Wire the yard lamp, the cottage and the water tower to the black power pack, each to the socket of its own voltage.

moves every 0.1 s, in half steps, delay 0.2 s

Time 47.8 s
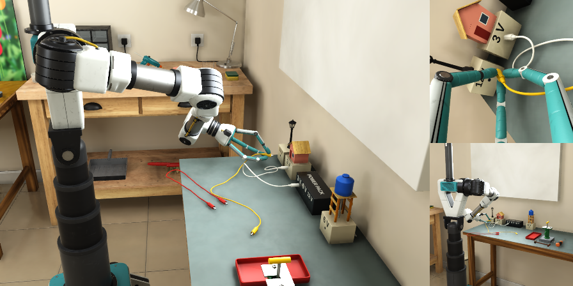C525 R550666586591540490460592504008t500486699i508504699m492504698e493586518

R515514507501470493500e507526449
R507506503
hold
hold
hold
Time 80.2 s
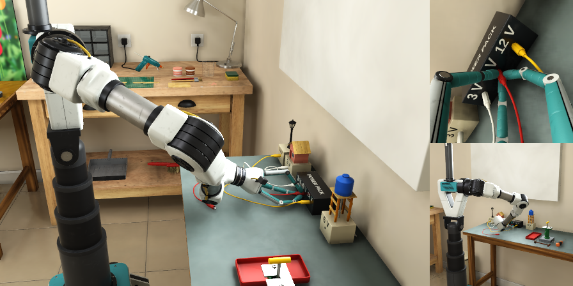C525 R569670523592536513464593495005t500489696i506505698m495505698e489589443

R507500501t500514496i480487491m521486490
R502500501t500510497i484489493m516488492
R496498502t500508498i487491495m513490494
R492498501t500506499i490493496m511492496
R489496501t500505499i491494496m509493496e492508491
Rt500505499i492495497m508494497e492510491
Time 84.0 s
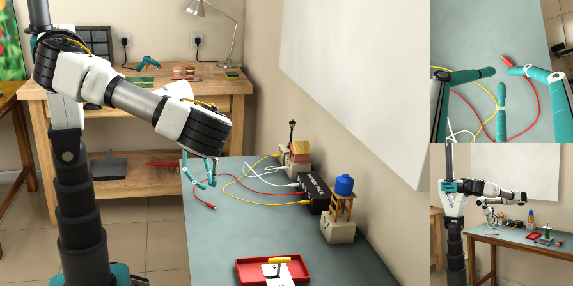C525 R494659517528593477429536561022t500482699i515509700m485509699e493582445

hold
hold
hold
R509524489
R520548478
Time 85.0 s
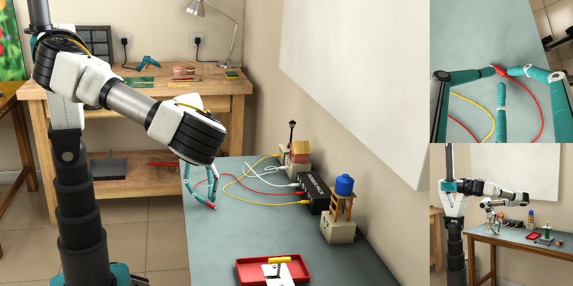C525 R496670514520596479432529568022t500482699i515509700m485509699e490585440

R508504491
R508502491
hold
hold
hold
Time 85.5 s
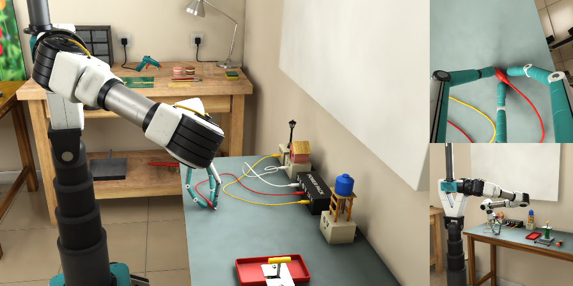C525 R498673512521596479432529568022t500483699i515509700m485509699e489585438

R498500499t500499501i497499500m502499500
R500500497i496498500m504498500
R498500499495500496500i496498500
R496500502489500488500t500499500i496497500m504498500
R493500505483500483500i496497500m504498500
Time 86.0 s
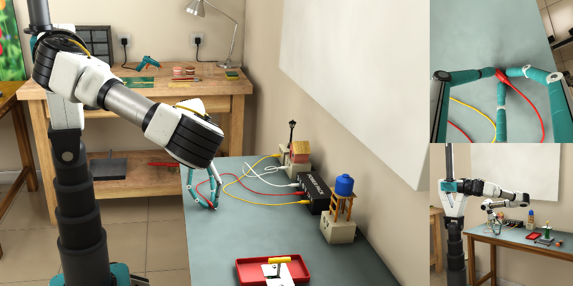C525 R498673512521595479432530567017t500482700i512507699m488507699e489585438

R494500508479500481500i496497500m504498500
R494500508478500480500t500502499i498499499m502499499e519520559
R492500507478500477500t500507498i493497497m506497497e524508569
R492500507478500477500t500510497i488494495m511494495e528496577
R492500507479500478500i488494495e529486575
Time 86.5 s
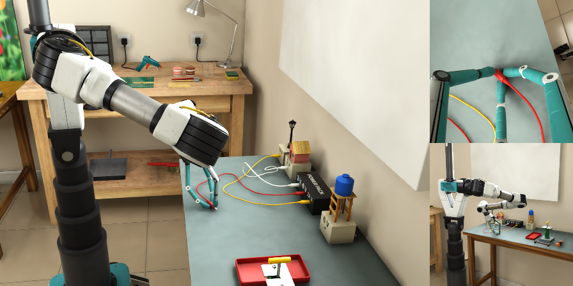C525 R498673512533588466438548562013t500484699i510504699m490505699e493589450

R493500505484500485500i488495495m511495496e520488555
hold
hold
Rm512496496
R499496502
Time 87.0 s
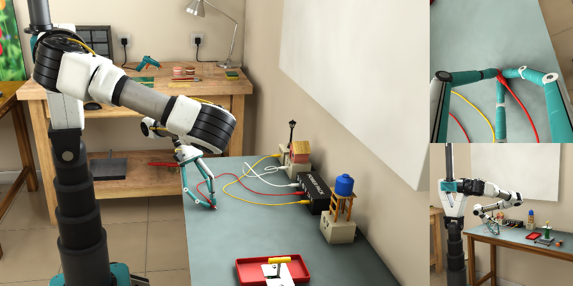C525 R498673512542580457443560557009t500487698i508503699m491504698e497588461

R499494502i491496497m510497497
R500482500497494497500t500504499i492497497m509497497e510476503
R504466495493484492500t500503499m508498497e517454508
R519450482489474486500i493498498m507498498e518440497
R539442467485466483500t500502500e510436475
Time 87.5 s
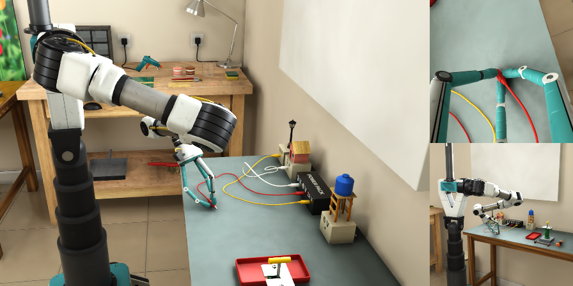C525 R498670512545579458442562554009t500487698i508504699m491504699e498585462

R564448446485462480500e496444438
R584456434485460480500e484446412
R599472426486460479500e468460387
R606482423488462477500t500502499i494498498e449482369
R610494422490464477500m506498498e428506357
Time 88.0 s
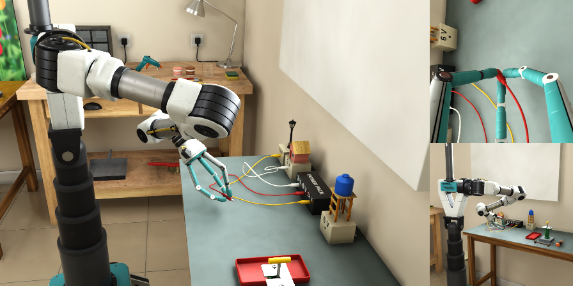C525 R514660502565568466440574531009t500486699i508504699m492505699e497573450

R610502422492464478500e412518357
R613510424493464477500e403524365
R614516425493464477500e402524382
R618524431496464476500e406526400
R618530434497462475500i495498498e416524422
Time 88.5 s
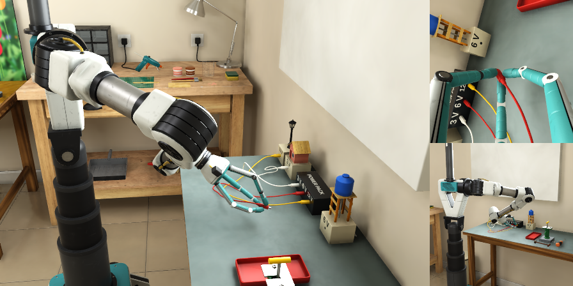C525 R540660486582554481447584512009t500486698i508504699m492505699e481576422

R615540441499460473500m505498498e439520448
R606546452499460473500
R581544470501466480500
R554536484501474486500
R527520496
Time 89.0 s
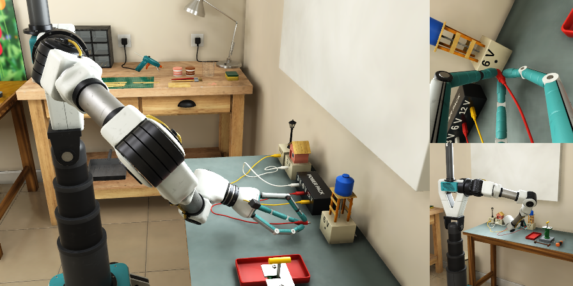C525 R564668476592538504462593498009t500486698i508504699m492505699e470580412

R508506499501492496500
R500498503
hold
hold
hold
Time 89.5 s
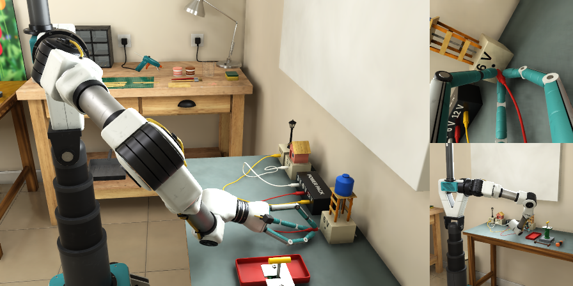C525 R568670476593534511466594496009t500486698i508504699m492505699e470581412

hold
R499496502
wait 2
R506492502499502504500
R510490503499504507500
R515490504499504507500
R512494504
R510498503
R510498503
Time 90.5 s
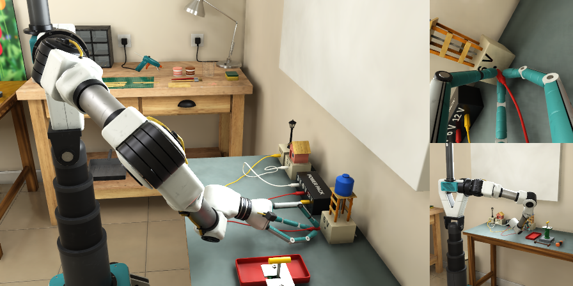C525 R570669476592538509463593496009t500486698i508504699m492505699e470580413

R507496503
R503496503i496497498
Rm504497498
hold
hold
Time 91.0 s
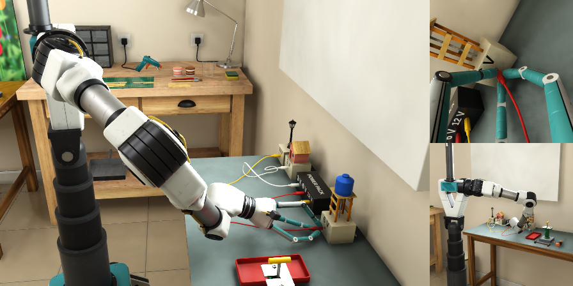C525 R571670476592538509462592496008t500486698i508504698m492505698e471580413

R503498503t500508497i488493495m512493495
R506498502t500518493i477487489m522487489
R510498503t500523490i470483484m529482484
R513498503i471482484m529482484
R516498503t500521492
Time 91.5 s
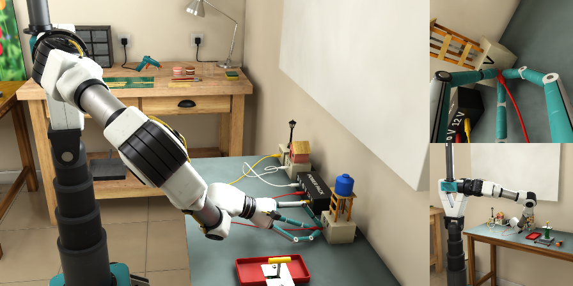C525 R572670476592538509462593496006t500488697i507504698m494505698e471581414

R519496505i471481484m528480484
R519496505
R522498505
R522498505
R517500504
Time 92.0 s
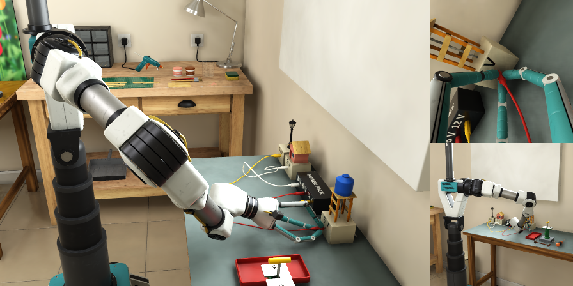C525 R574669477592538509462592496005t500489696i506505698m494505697e472581415

R515500504i470482483m528481484
R515502504
hold
hold
R512500504t500518494i474484487m524484488
R507498503t500513496i480487490m518487491
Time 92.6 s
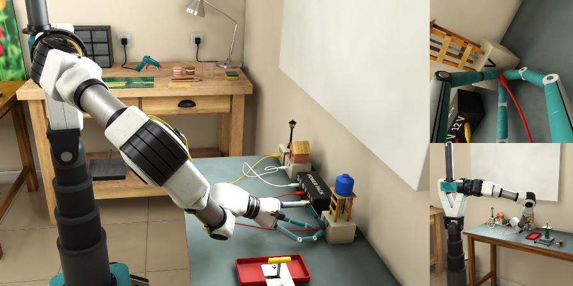C525 R574670477592538509462593496005t500489696i506505698m495506697e472581415

R503498503t500509498i485490493m514490494
R499496502t500506499i488492495m511491496
R494496501t500505499i490493496m508493497
R492496501t500504499i492495497m507494497
R492496501t500503499i493496497m506495497
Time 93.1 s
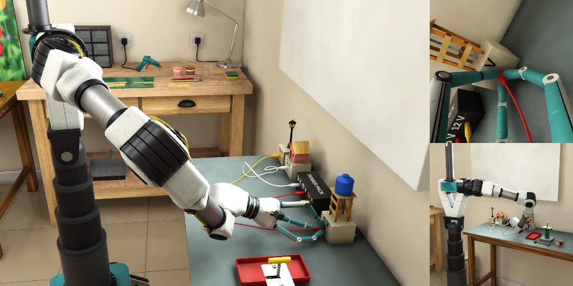C525 R574670477592538509462592496007t500488697i507505698m493505698e472581414

Rt500503500i493496498m506496498
Rt500503500i494497498m505497498
Ri495497498
Rt500503499m505497498
Rt500502499i496498498m504498498
R492496501t500501500i499499500m501499500
R486496501t500499500i500501500m499500500
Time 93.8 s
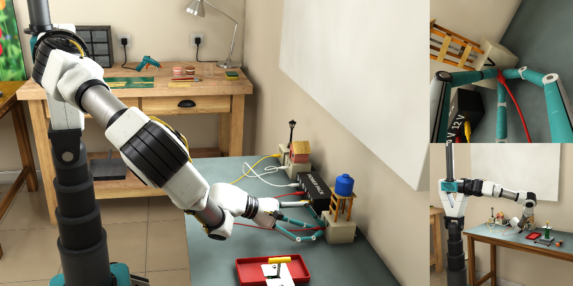C525 R573670476592538509462593496008t500487698i508505699m493505698e471581414

R479496501t500499500i501501500m499501500
R472494500t500498500i502501500m498501500
R467486499t500498500i502501500m498502500e489488486
R463476498500500503500t500494500i506503500m493504500
R464460497498500512500t500488501i513507500m488506500
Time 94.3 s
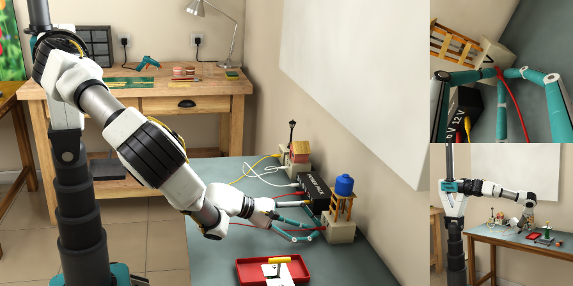C525 R569669476592538509462592496013t500484698i510506699m490507699e470580412

R464450497498500524500t500483501i516509500m484508501
R463440495496500533500t500483501i516509500m484508501
R458434497497500539500t500490500e450450454
R450432498496500540500t500497500
R444430499497500542500i502501500
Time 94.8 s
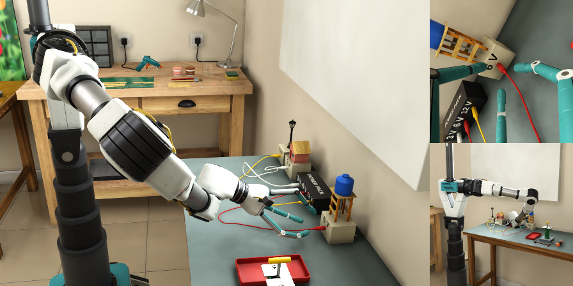C525 R561660475584553508447585495057t500463699i529517699m471517700e463571404

R437430498496500540500
R433430497496500540500
R426430496494500542500
R424432495496500543500
R431442496497500536500
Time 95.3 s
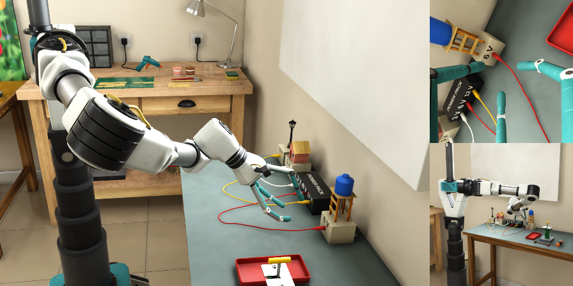C525 R547647474565576506425565493059t500463699i531518699m469518700e453563397

R444458499497500529500
R464476499
hold
hold
hold
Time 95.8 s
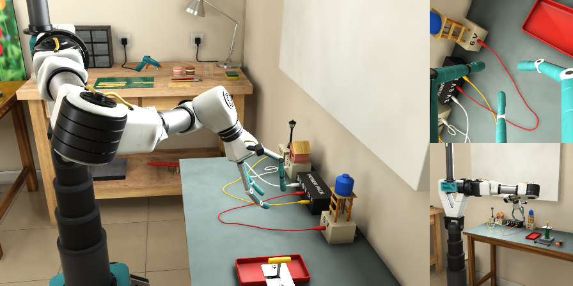C525 R536640473550587505414550491059t500463699i531518699m469518700e449560395

hold
hold
hold
hold
hold
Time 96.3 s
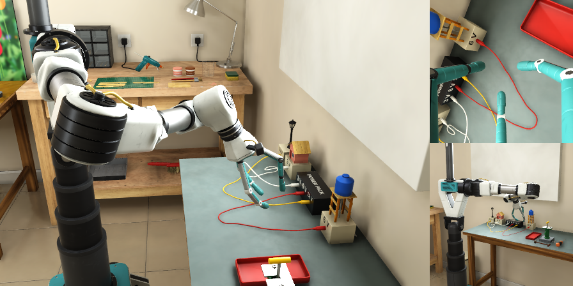C525 R536640473550587505414550491059t500463699i531518699m469518700e449560395

hold
hold
hold
hold
hold
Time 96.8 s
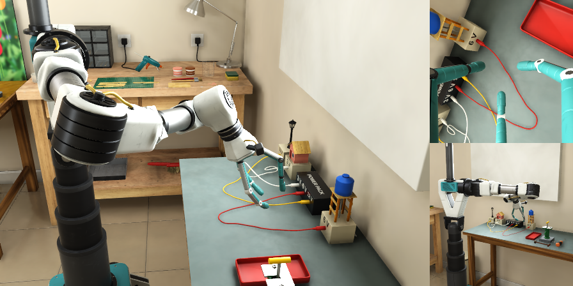C525 R536640473550587505414550492059t500463699i531518699m469518700e449560395

done
